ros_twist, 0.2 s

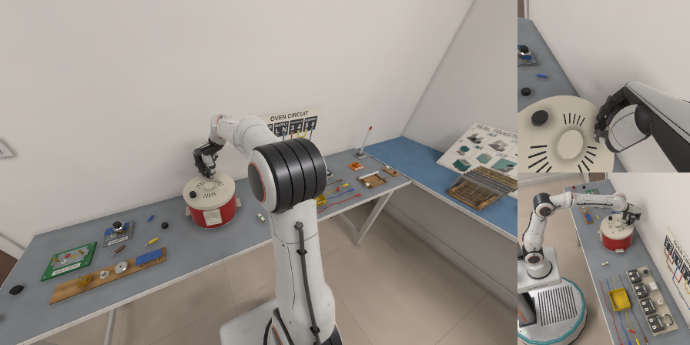R 710 97 176, -1 -1 -100, 88 48 -1, 17, tips 22 47 176, 33 86 177, 8 85 178, -15 61 79, -31 60 72. Camera 21 124 682, 73 -30 -61, -38 -92 0

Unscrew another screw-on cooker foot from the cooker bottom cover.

twist: {linear: {x: 0.002, y: -0.002, z: -0.001}, angular: {x: -0.01, y: 0.00, z: 1.16}}
gripper: {position: 0.002}
thumb: {thumb_x: 0.000, thumb_y: 0.000, thumb_z: 0.000}
index: {index_x: 0.000, index_y: 0.000, index_z: 0.000}
middle: {middle_x: 0.000, middle_y: 0.000, middle_z: 0.000}
ring: {ring_x: 0.000, ring_y: 0.000, ring_z: 0.000}
little: {little_x: 0.000, little_y: 0.000, little_z: 0.000}
